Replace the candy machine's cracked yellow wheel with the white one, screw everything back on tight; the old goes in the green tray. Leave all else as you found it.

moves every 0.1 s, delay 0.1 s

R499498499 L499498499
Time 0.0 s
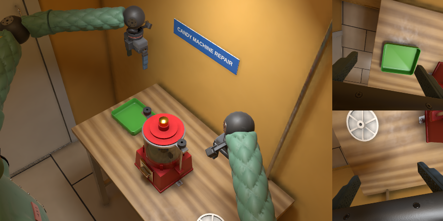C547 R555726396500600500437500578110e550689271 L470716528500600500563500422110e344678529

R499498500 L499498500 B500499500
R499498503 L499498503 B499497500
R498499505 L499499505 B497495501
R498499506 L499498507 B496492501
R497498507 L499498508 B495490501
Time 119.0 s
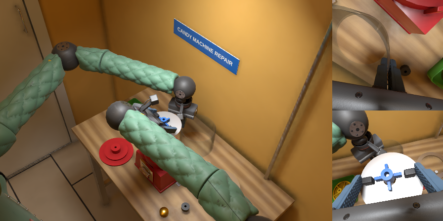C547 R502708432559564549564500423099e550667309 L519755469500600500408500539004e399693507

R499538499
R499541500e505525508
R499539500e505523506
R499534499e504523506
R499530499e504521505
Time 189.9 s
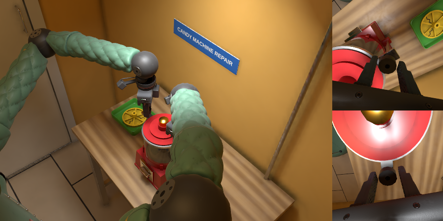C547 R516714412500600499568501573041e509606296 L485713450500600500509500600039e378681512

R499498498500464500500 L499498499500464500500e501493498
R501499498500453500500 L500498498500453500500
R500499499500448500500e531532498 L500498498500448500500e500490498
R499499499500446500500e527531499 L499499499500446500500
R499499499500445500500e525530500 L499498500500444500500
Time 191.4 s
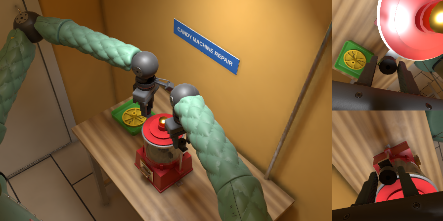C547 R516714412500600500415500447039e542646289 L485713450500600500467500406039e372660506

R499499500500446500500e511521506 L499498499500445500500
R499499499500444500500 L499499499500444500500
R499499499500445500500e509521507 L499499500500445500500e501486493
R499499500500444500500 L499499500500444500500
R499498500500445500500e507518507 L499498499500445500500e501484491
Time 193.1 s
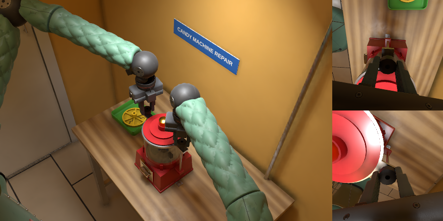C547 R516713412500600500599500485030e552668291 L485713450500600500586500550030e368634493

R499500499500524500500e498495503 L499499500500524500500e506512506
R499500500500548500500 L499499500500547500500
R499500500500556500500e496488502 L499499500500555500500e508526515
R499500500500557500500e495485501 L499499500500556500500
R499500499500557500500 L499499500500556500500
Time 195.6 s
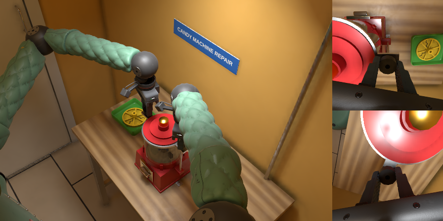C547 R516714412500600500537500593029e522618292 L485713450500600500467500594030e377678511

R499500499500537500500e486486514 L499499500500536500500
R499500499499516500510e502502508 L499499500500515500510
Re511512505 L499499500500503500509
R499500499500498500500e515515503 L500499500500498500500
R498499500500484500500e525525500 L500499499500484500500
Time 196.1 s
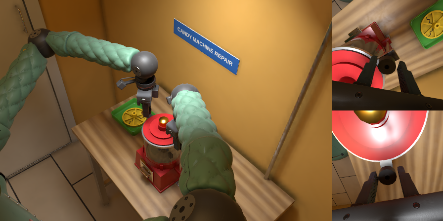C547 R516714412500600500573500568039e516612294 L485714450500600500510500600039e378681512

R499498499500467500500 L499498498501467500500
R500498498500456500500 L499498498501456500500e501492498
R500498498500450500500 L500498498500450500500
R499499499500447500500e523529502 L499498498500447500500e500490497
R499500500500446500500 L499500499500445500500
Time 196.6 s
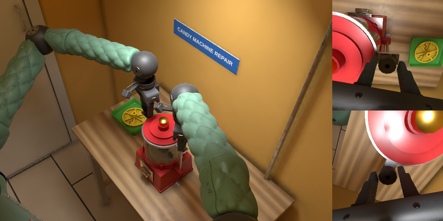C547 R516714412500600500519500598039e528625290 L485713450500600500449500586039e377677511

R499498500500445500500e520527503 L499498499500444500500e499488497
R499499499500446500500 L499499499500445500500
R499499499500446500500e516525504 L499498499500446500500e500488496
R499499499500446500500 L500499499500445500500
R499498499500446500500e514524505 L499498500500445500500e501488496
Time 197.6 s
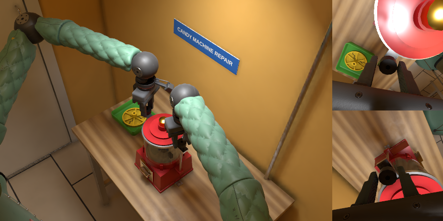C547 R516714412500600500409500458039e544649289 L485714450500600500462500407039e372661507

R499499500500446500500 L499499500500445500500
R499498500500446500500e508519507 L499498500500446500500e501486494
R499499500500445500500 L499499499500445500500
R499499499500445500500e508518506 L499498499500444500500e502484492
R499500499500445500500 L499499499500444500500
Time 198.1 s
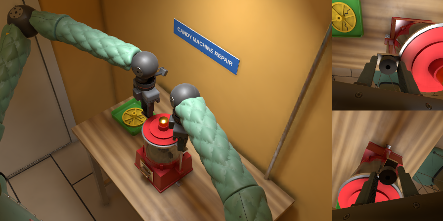C547 R516714412500600500490500401039e549659290 L485714450500600500561500420039e371652503

R499498499500445500500e506518506 L500498499500444500500e502482490
R499499500500445500500 L499499499500444500500
R499498499501446500500e506517506 L499498499500446500500e502482489
R499499499501445500500 L499498500500445500500
R499499499500451500479e505515507 L499498500501451500479
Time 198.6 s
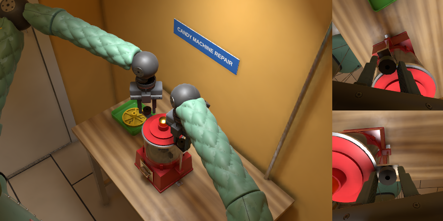C547 R516714412500600500581501442039e552668291 L485714450500600499599500515039e369640497

R499499500500471500500 L499499500501471500500
hold
hold
hold
hold
R499499500500524500500e499496503 L500499500500524500500e506513507
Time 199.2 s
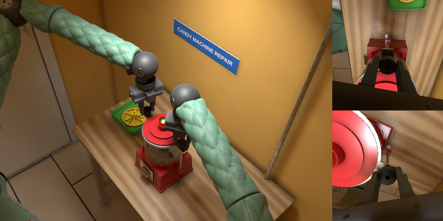C547 R516714412500600500597500474031e553671292 L485714450500600500587500549031e369635494

R499499500500547500500 L500499500500547500500
R499499500500555500500e496489501 L499499500500556499500e507526514
R499499500500555500500 L499499499499556500500
R499499500500556500500e495487502 L499499499500556500500e508524512
R500499500500556500500 L500499499500556500500
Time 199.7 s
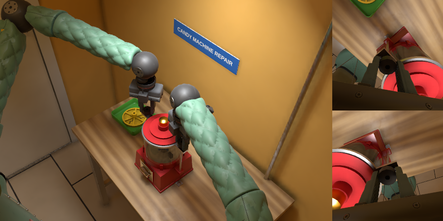C547 R516714412500600500543500410031e551665291 L485714450500600500594500465031e370644499

R500499500500556500500e495486502 L500499499500556500500e508523510
R500499500500555500500 L499499499499556500500
R500499500500555500500e494485503 L499499500500557500500e508521508
R500499500500556500500 L499499500500556500500
R500499500500556500500e493484504 L499499500500556500500e508521507
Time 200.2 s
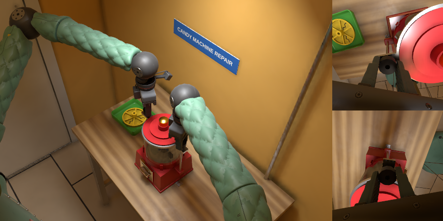C547 R516714412500600501443500418031e547656289 L485714450500600500514500401031e371655504

R500499500499554500500 L499499500500555500500
R500499499499554500500e492484505 L499499500500554500500e508519506
R500499499500555500500 L499499500500555500500
R500499499500556500500e491483505 L499499500500556500500e507518505
R499499499499555500500 L499499500500555500500
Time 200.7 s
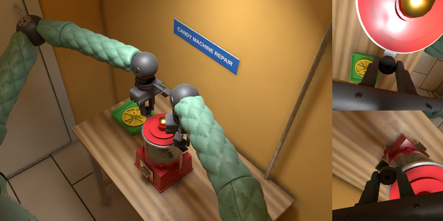C547 R516714412500600500400500509031e543647289 L485714450500600500421500439031e373664508

R499499499500555500500e489481507 L499499500500555500500e507517504
R499499499500556500500 L499499500500556500500
R499499499499555500500e487480508 L499499500500556500500e508517503
R499499499499555500500 L499499500500555500500
R499499499500555500500e485479509 L499499500500555500500e507516502
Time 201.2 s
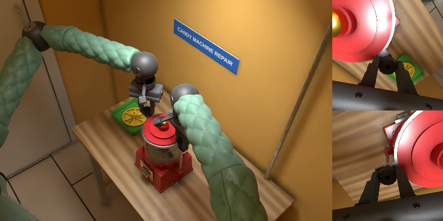C547 R516714412500600500459500591031e536635289 L485714450500600500408500539031e375672510

R499499499500554500500 L499499500500555500500
R499499499499554500500e482477511 L499499500500555500500e507515502
R499499499499555500500 L500499500500556500500
R499499500499554500500e479476514 L499499500500554500500e507515502
R499499500499537500500e488487512 L500499500500537500500
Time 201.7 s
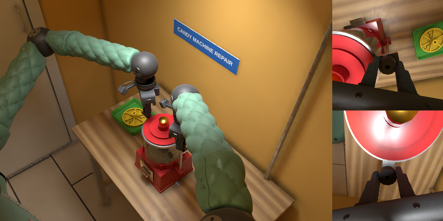C547 R516714412499600500557500582031e525621291 L485714450500600500488500599031e377680511

R499499500499515499510e502502508 L499499500500515500510
R499499500500503500509e511511505 L500499500500503500508
R499499500500499500500e514516503 L500499499500498500500
R499499500500484500500e522526501 L499498498500485500500
R499498499500467500500 L499498498500468500500
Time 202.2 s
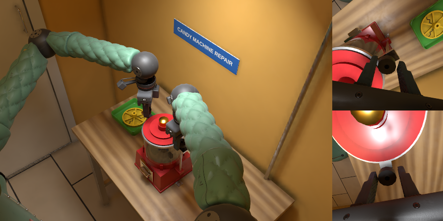C547 R516715412500600500573500569039e524620292 L485714450500600500507500600039e378682512

R500498498500458500500 L499498498500458500500e500491498
R499499498500453500500 L499499499500452500500
R499498499500448500500e519527503 L499498499501447500500
R499499500500447500500 L499499499500446500500e501490497
R499499500500446500500 L500498499500445500500
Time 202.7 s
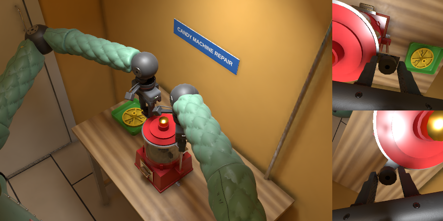C547 R516714412500600500493500600039e535633289 L485714450500600500427500569039e376676511

R499499499500446500500e516525504 L499498500500446500500e500489497
R500499499500445500500 L499499499500445500500
R499498499500446500500e513523505 L499498499500445500500e500489496
R499499499500446500500 L499498499500445500500
R499499499500445500500e511522506 L499498499500445500500e501487495
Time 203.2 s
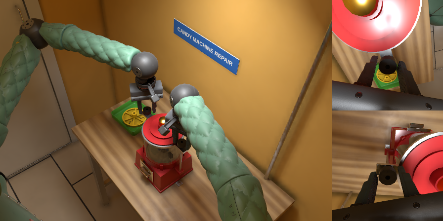C547 R516714412500600500411500546039e542645289 L485714450500600500404500472039e374669509

R500499500500445500500 L499499500500445500500
R499498500500447500500e509520507 L500498500500446500500e501488495
R499499500500445500500 L499498499500444500500
R499499499500446500500e509519507 L499498499500445500500e502486494
R499499499500445500500 L499499499500445500500
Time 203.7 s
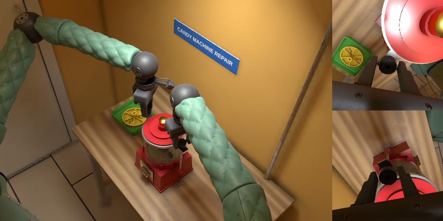C547 R516714412500600500415500447039e547656289 L485714450500600500476500403039e372660506

R499499499500446499500e507518507 L499498499500445500500e502486493
R499500500500446500500e506517507 L499499499500445500500
R499498500500446500500 L499498500500446500500
R499499499500448500500e504510505 L499499500500448500500e502486493
R499499499500449500500e502506504 L499499499500448500500
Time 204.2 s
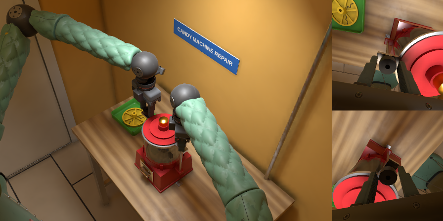C547 R516714412500600500502500400039e551664291 L485714450500600500571500430039e370651503

R499498499500448500500 L499497499500448500500
R499499499500446500500e506518507 L499498499500446500500e503484490
R499499500501446500500 L500499500500445500500
R499498500501447500479e505515506 L499498499500446500479e503481488
R499499500500465500500 L499499499500464500500
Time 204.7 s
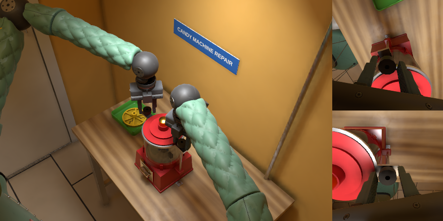C547 R516714412500600500585501448039e552670292 L485714450500600499597501524039e369640497

R499498499500487500500
R499499499
hold
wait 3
R499499499500523499500 L499499500500523499500
R499499499499546499500e497491502 L499499500500547499500e507523513
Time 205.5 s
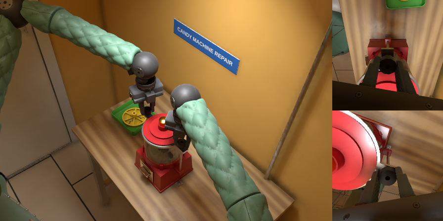C547 R516714412499600500595501468030e553672292 L485714450500600500590501544028e369636494

R499499499499554500500e496487501 L499499500500554499500
R499499499500555500500 L499499500500555499500
R499499499500555500500e496488501 L499499500500556499500e508525512
R499499499500556500500 L499499500500556499500
R499499499500553500500e495487502 L500499500500554499500e508523510
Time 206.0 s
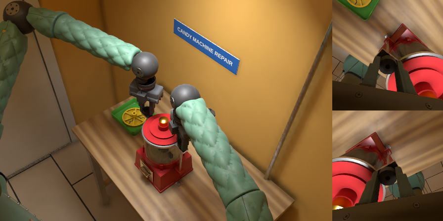C547 R516714412500600500537501407030e551665290 L485714450499600500592500460028e370647501

R499499499500555500500 L500499500500556500500
R499499499500555500500e494486503 L500499500500555500500e507522509
R499499499500555500500 L500499500499555500500e507520507
R499499500500554500500 L500499500499555500500
R499499500500554500500e494486505 L500499500499555500500e507520507
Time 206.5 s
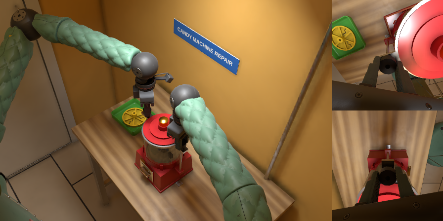C547 R516714412500600501431500428030e547656289 L485714450500600500501500400028e372657505

R499499500500555500500 L500499500499555500500
R499499500500555500500e492484505 L500499500499555500500e508519506
R499499500500554500500 L500499500499555500500
R499499499500555500500e490483505 L500499500500556500500e508519505
R499499499500555500500 L500499500500555500500
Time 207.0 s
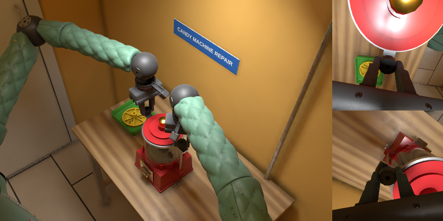C547 R516714412500600500402500522030e543646289 L485714450500600500414500449028e374666508

R499499500500555500500e489481506 L499499499500555500500e508517504
R499499500500553500500 L499499499500554500500
R499499499500555500500e487480508 L499499500500556500500e508516503
R499499499500554500500 L499499499500555500500
R499499499500554500500e485479509 L499499499500554500500e508515502
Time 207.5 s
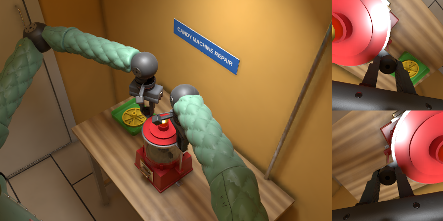C547 R516714412500600500460500592029e535634289 L485714450500600500408500540028e375674510

R499499499500554500500 L499499500500555500500
R499499500500555500500e482477511 L499499500500556500500e508515502
R499499500500553500500 L499499500500553500500
R499499500500535500500 L499499500500536500500
R499499499500513500510 L499499500500514500510
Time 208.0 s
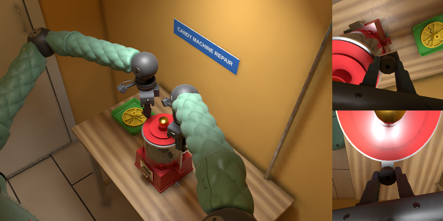C547 R516715412500600500567500575029e525621291 L485714450500600500498500600028e378681512

hold
R499498500500498500500e501502507 L499498500500498500500
R499498500500481500500e508510505 L499498499501481500500e502495498
R499498499500460500500 L499498498501459500500
R500499498500450500500e524529501 L500498498500449500500e500491498
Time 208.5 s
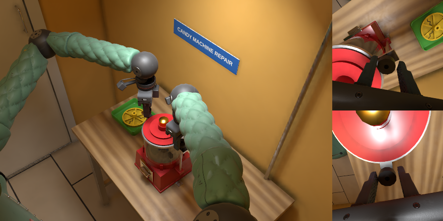C547 R516714412500600500566500575039e525621291 L485714450500600500498500600038e378681512

R501499498500447500500 L500499498500446500500
R499499499500445500500e521528503 L499498499500445500500e499489497
R499499499500447500500 L499499499500447500500
R498498499500446500500e517525504 L499498500500446500500e500489497
R499499499500446500500 L499499499500446500500
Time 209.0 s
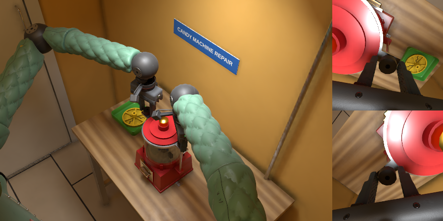C547 R516714412500600500473500596039e535634289 L485714450500600500415500552038e376674510

R499499500500447500500e515524505 L499498499500446500500e500489497
R500499499500446500500e513523505 L499499499500445500500
R499498499500447500500 L499498499500446500500
R499499500500446500500e512523506 L499498499500445500500e501488496
R499499500500446500500 L500498500500445500500
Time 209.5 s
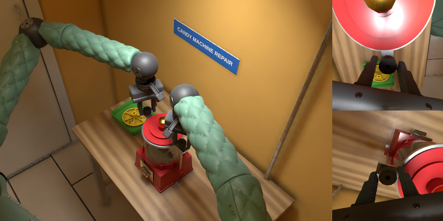C547 R516714412500600500404500527039e542646289 L485714450500600500411500454038e374667509

R499499499500446500500e510520506 L499498499500445500500e501487495
R500500499500447500500 L499499499500446500500
R499498499500446500500e509520506 L499498499500445500500e501486494
R499499499500445500500e508519506 L499499500500445500500
R499499500500446500500 L499498500500446500500
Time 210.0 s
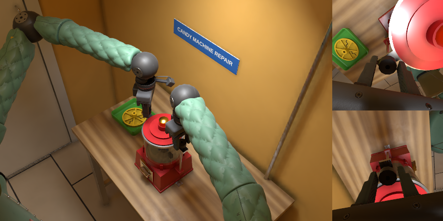C547 R516715412500600500427500432039e547656289 L485714450500600500496500400038e372658506

R499499500500445500500e508519507 L499499499500444500500e502486493
R499499500500444500500 L500499499500444500500
R499498499501444500500e507518506 L499498499500444500500e502483491
R499499499501445500500 L499499499500444500500
R499499499500446500500e506517506 L499498499501445500500e502483490
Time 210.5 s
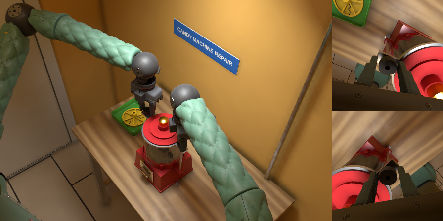C547 R516715412499600500524500403039e551665291 L485714450500600499585500448038e370648501

R499499499500445500500 L499498500500445500500
R499498500500447500479e505515507 L499498500500447500479e502483489
R499499500500466500500 L499499500500465500500
R499499499500487499500 L499498499
hold
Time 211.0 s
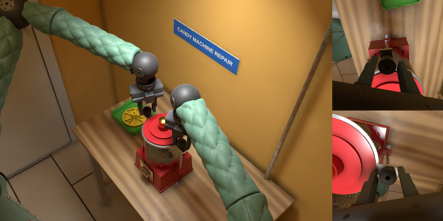C547 R516714412499600500592501460037e553672292 L485714450500600500593500537038e369638496

hold
hold
hold
hold
hold
R499498500500524500500 L499498500500523499500
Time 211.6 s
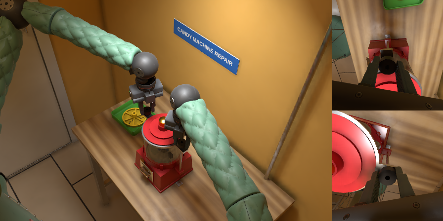C547 R516715412500600500592500461031e553672292 L485714450500600500592500538030e369638496

R499499500500547500500e497491501 L500498500500547499500e507521512
R499499500500555500500 L500498500500556500500
R499499499500555500500e496487501 L500498499500556500500e508523512
R499499499500555500500 L500498499500556499500
R499499499500555500500e495488502 L499498499500555500500e508522510
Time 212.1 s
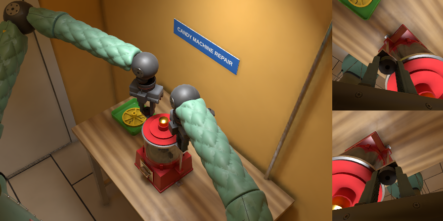C547 R516715412500600500530500405031e551666291 L485714450500600500588500453030e370647500

R499499500500555500500 L499498499500555500500
R499499499500556500500e495486503 L499498499500557500500e508521508
R499499499500554500500 L499498499499555500500
R499499499500555500500e494486503 L499498499499556500500e508520507
R499499499500556500500 L499498500500557500500
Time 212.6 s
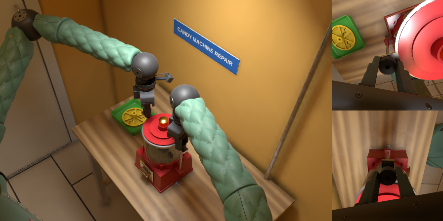C547 R516715412500600500433500426031e548658290 L485714450500600500503500400030e372657505

R499499499500556500500e493484504 L499498500500557500500e508521505
R499499499500555500500 L499498500500555500500e507518505
R499499499500555500500 L499498500500555500500
R499499499500555500500e492484506 L499498500500556500500e507518504
R499499499500555500500 L499498500500556500500
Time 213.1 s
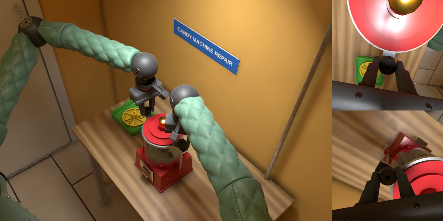C547 R516715412500600500402500522031e543648289 L485714450500600500414500449030e374666508

R499499499500556500500e490482506 L499498500500556500500e508517504
R499499499500555500500 L499498500500556500500
R499499499500555500500e488481507 L499498500500556500500e508516503
R499499499500555500500 L499498500500555500500
R499499499500553500500e487481509 L499498500500553500500e507515502
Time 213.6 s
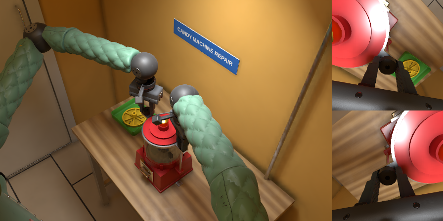C547 R516715412500600500472500596031e537636289 L485714450500600500414500551030e375674510

R499499499500543500500 L499498500500544500500
R499499499500534500500e491488509 L499499500500535500500
R499498499500531500500 L499499499500532500500
R499498499500531500500e503504506 L499499499500531500500e505508500
R499498499500531500500 L499499500500530500500
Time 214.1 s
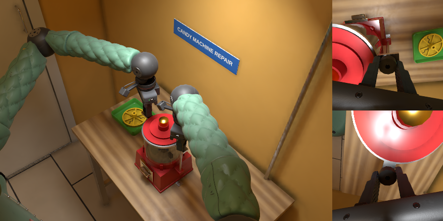C547 R516715412500600500544500590030e530626290 L485714450500600500472500596029e377680512

R500498499500527500500 L499499500500528500500
R499498499500517500500 L498499500500519500500
hold
hold
L499499499500500500500
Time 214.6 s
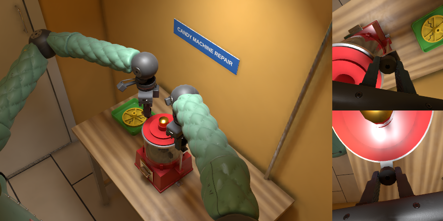C547 R516715412500600500569500572029e529626290 L485714450500600500501500600029e378682512

hold
hold
hold
R499498499500501500519 L499499499500500500519
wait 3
R500498500500501500540 L499498500500500500540
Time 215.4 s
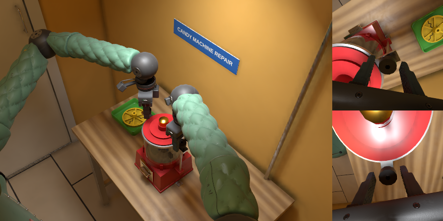C547 R516715412500600500570500572048e529625290 L485714450500600500501500600048e378682512

R500490500500501500540 L499490500500502500540
R499479499500500500540 L499479500501503500540
R501473496500500500522 L497473502501502500522
R506473491 L493474507
R515474484e499500486 L487474519e485494502
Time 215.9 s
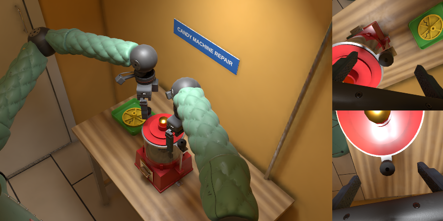C547 R517706411500600500570500571110e528624288 L484706451500600500504500600110e378679511

R523473476e500502478 L482473528e477495504
R526474472e503506475 L479474531e475498505
R524478474e509514479 L481479528e479500504
R520484480e514521485 L485483523
R516488484e512518491 L489488517
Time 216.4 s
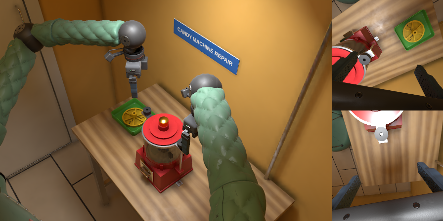C547 R529693399500600500570500571110e528626274 L475693466500600500504500600110e365676513

R508494491e506509498 L493493508
R501497497
R499498499 L498498500
hold
hold
